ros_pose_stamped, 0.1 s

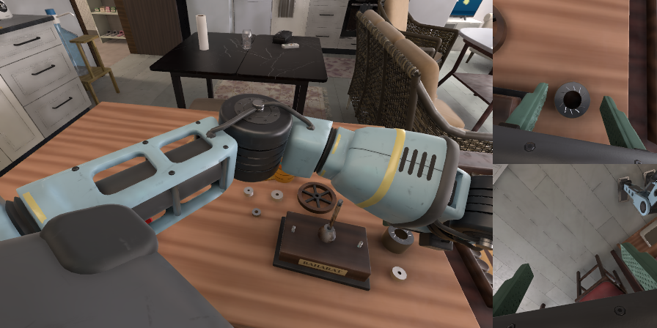R 14 -527 1052, 0 0 -100, 0 100 0, 110. L 610 -27 874, 46 18 -87, 38 -93 1, 66. Base. Head 40 42. Camera 188 53 1290, 57 47 -67, 64 -77 0
right_pose: {position: {x: 0.0137, y: -0.5266, z: 1.0522}, orientation: {x: 0.000, y: -1.000, z: 0.001, w: 0.000}}
right_gripper: {position: 0.1100}
left_pose: {position: {x: 0.6097, y: -0.0269, z: 0.8737}, orientation: {x: -0.948, y: -0.186, z: -0.254, w: 0.047}}
left_gripper: {position: 0.0661}
base: {forward: 0.0000, left: 0.0000, turn_left: 0.000}
head: {pan: 0.692, tilt: 0.734}

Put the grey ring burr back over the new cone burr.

right_pose: {position: {x: 0.0139, y: -0.5267, z: 1.0522}, orientation: {x: 0.000, y: -1.000, z: 0.001, w: 0.000}}
left_pose: {position: {x: 0.6110, y: -0.0265, z: 0.8484}, orientation: {x: -0.948, y: -0.186, z: -0.254, w: 0.047}}
head: {pan: 0.690, tilt: 0.734}
